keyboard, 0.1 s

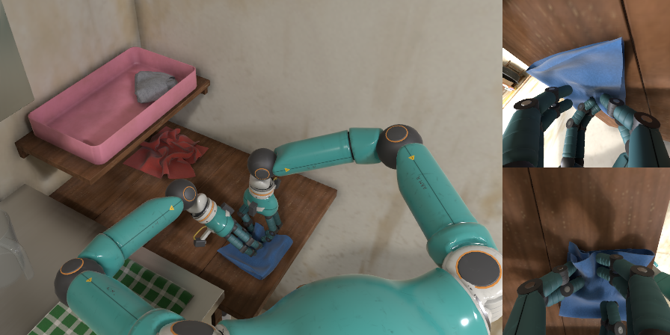R 35 1008 841, -2 100 0, 86 2 -51, 28, tips 0 -23 145, 12 22 146, -12 23 146. L 15 1000 797, 68 73 1, -34 30 89, 40, tips 0 29 145, 12 -28 147, -12 -28 147. Base. Camera 1848, 1 68 73, 100 -2 0

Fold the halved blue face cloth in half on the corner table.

L> f1
